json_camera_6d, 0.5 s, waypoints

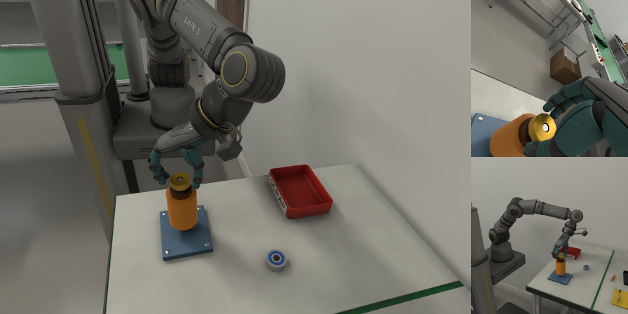R -93 38 480, -4 79 61, -98 -16 14, 42, tips 12 12 105, 18 67 105, 4 66 105. Camera 467, 4 -79 -61
{"arm": {"position": [-0.093, 0.038, 0.480], "rotation": [-0.212, 0.589, -0.780, -0.976, -0.162, 0.143], "gripper": 0.042, "thumb": [0.012, 0.012, 0.105], "index": [0.018, 0.067, 0.105], "middle": [0.004, 0.066, 0.105]}}

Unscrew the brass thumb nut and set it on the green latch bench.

{"arm": {"position": [-0.092, 0.038, 0.481], "rotation": [-0.385, 0.555, -0.737, -0.922, -0.271, 0.278], "gripper": 0.039, "thumb": [0.012, 0.015, 0.105], "index": [0.018, 0.065, 0.105], "middle": [0.004, 0.064, 0.105]}}
